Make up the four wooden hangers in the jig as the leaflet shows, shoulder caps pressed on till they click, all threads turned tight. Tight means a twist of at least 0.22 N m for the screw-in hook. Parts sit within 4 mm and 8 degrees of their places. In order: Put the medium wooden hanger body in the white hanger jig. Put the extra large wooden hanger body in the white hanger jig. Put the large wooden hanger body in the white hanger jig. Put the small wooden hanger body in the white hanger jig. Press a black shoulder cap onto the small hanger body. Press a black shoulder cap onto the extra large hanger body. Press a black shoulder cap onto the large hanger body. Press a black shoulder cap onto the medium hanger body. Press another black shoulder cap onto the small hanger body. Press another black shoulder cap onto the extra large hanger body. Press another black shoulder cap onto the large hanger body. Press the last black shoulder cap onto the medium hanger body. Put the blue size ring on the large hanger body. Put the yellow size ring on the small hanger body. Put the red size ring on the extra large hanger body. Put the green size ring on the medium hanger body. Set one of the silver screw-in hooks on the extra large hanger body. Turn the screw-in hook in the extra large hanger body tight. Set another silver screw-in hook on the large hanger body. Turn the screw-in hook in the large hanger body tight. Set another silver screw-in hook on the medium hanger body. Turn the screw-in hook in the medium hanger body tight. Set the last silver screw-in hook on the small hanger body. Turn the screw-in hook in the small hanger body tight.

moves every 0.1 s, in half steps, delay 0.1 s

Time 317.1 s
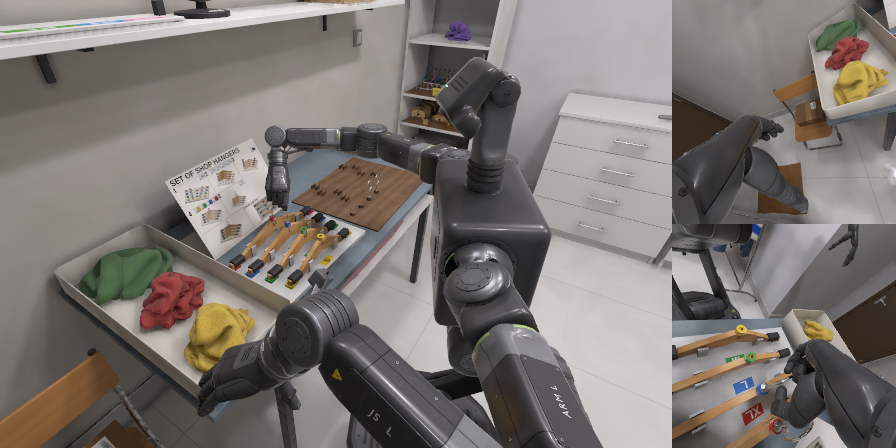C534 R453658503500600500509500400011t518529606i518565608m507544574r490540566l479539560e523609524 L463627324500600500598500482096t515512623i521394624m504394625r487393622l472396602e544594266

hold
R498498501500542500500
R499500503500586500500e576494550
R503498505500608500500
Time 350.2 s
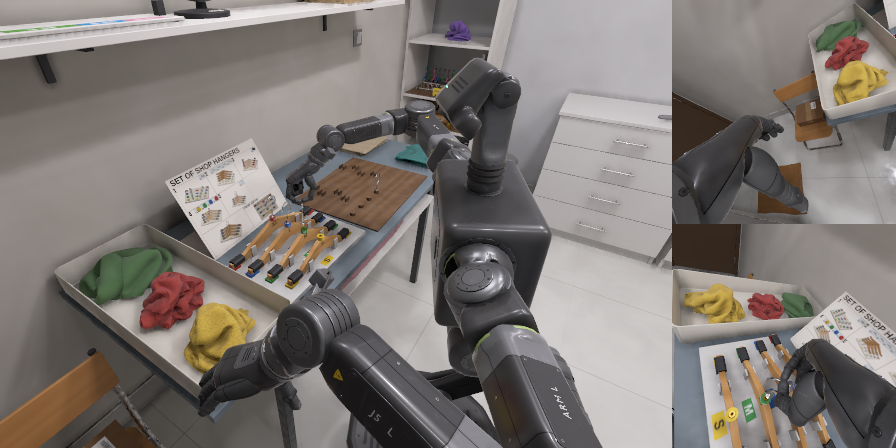C534 R467649494504597477401500483000t518538606i519552608m507545562r490542556l478542551e561596538 L464627323500600500598500482096t515512623i521394624m504394625r487393622l472396602e544595266

hold
R500502500
R500506500497500499500
R501510502494500499500
R501510502496500501500
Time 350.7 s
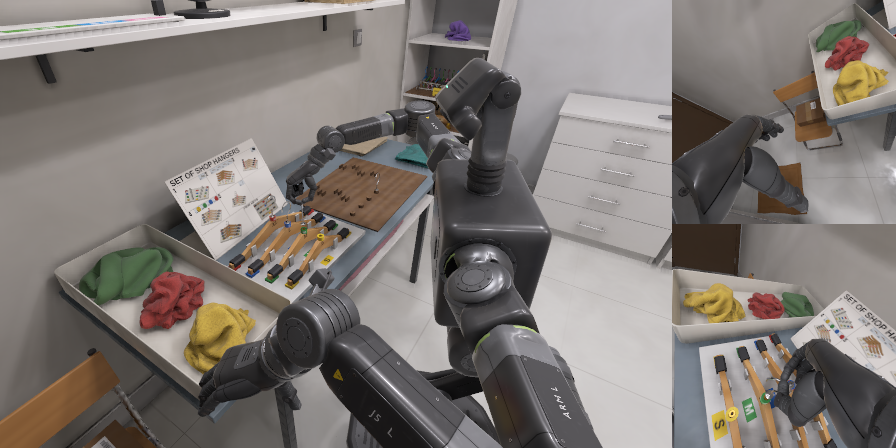C534 R467650494504597476401500483000t518538606i519552608m507545562r490542556l478542551e561596538 L464627323500600500598500482096t515512623i521394624m504394625r487393622l472396602e544595266

R500508500
R500508500
R500508500
R500508500
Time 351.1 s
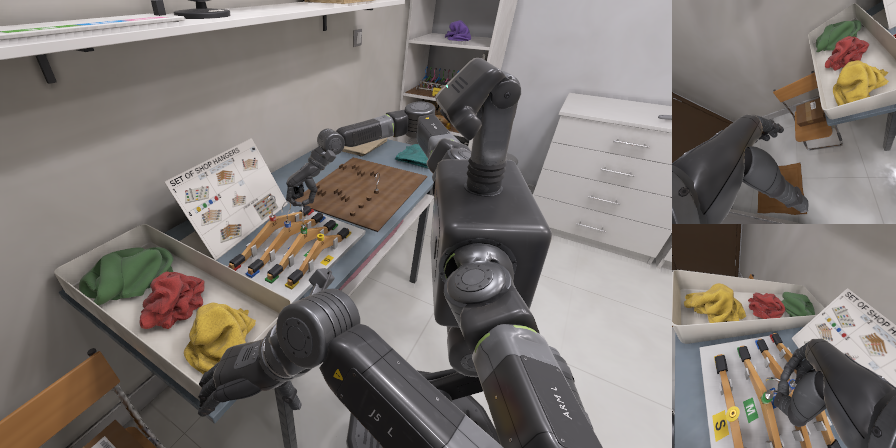C534 R467652494504597475401499483000t518538606i519552608m507545562r490542556l478542551e561597539 L464627324500600500598500482096t515512623i521394624m504394625r487393622l472396602e544595266

R500506500
R500506500
R500506500
hold
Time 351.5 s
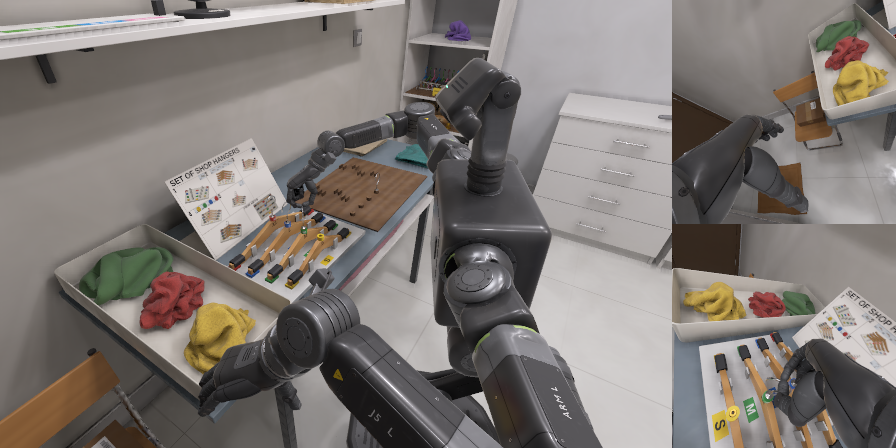C534 R467654494504597475401499483000t518538606i519552608m507545562r490542556l478542551e561598539 L464627324500600500598500482096t515512623i521394624m504394625r487393622l472396602e544595266

R500502500
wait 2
Rt500503499i501497499r500501500
Rt500501500i500499500r500501500
Rt500499500i500501500r500499500
Rt500498500i500502500r500499500
Rt500497500i500503500
Rt500496500i499503500
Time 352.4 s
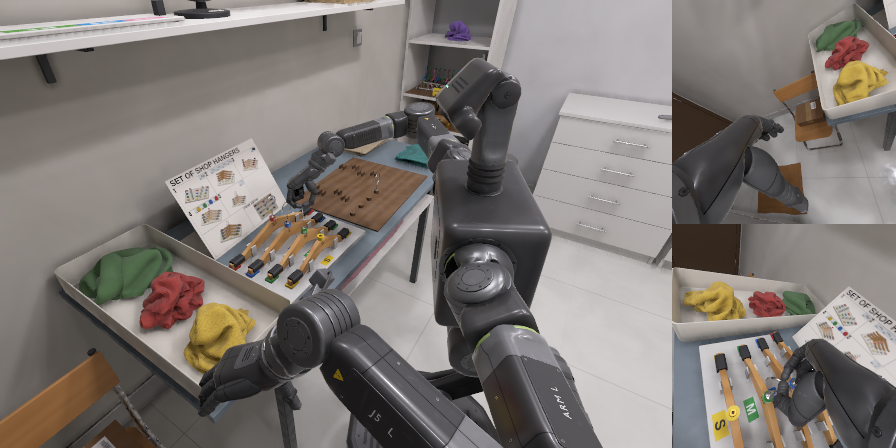C534 R467654494504597475401499483000t518536606i519553608m507545562r490542556l478542551e561598539 L464627323500600500598500482096t515512623i521394624m504394625r487393622l472396602e544595266

Rt500493502i499509500m500499503r500499502l500499501
Rt500493501i499510500m500499506r500497503l501497503
Rt500496500i499508500r500499506l501498505
Rt500499499m499500506
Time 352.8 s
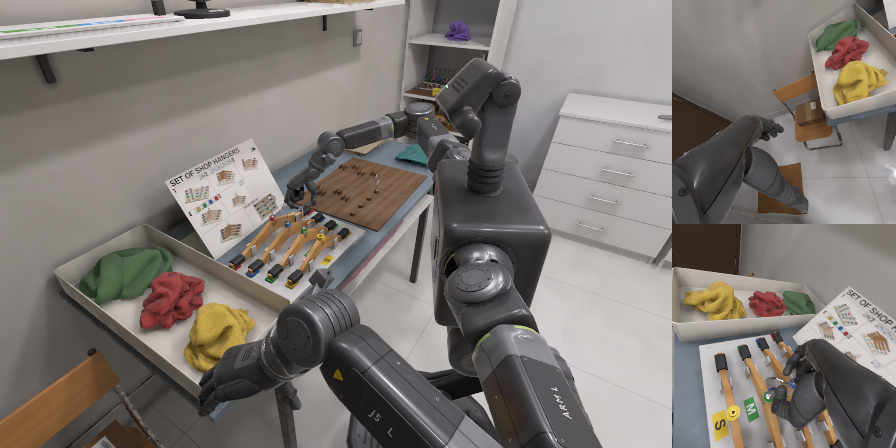C534 R467654494504597475401499483009t518529607i518563608m507544566r490540559l478540553e561598539 L464627323500600500598500482096t515512623i521394624m504394625r487393622l472396602e544595266

R500502500503502501500m499500506r500500503l500500502
R501506497516506501500r500500502l500500502
R501510497530512501500r500500502
R502510496536514502500m500500502r500500502l500500502
